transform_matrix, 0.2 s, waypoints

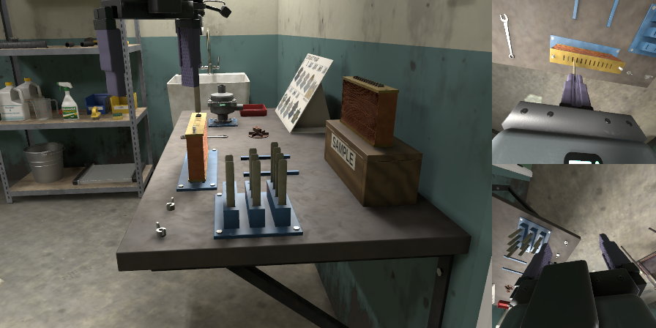R 463 2 314, 0 0 -100, 0 -100 0, 94. L 10 392 288, 0 0 -100, 77 -64 0, 2. Base. Camera 903 -254 374, -69 64 -33, 68 73 -2
right matrix: 1.000 0.000 -0.001 0.463 0.000 -1.000 0.001 0.002 -0.001 -0.001 -1.000 0.314; gripper: 0.094
left matrix: 0.639 0.769 -0.003 0.010 0.769 -0.639 -0.003 0.392 -0.004 0.000 -1.000 0.288; gripper: 0.002
base: 0.000 0.000 0.000

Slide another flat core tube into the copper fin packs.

right matrix: 1.000 0.000 0.000 0.463 0.000 -1.000 0.000 0.002 0.000 0.000 -1.000 0.314
left matrix: 0.640 0.769 -0.001 0.006 0.769 -0.640 -0.001 0.393 -0.002 0.000 -1.000 0.283; gripper: 0.004
base: 0.000 0.000 -0.001
